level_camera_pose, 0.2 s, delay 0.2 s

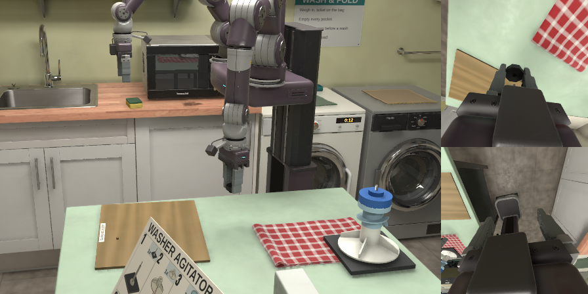R -340 405 1870, 0 100 0, -32 0 95, 94. L 49 631 1421, -1 100 0, 52 1 -86, 36. Base. Camera 761, 1 34 94, 100 -2 0
R415601718500600500468500595094 L512658605499600500552501414036 B500500500

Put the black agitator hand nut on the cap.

L534650597499600500576500435026
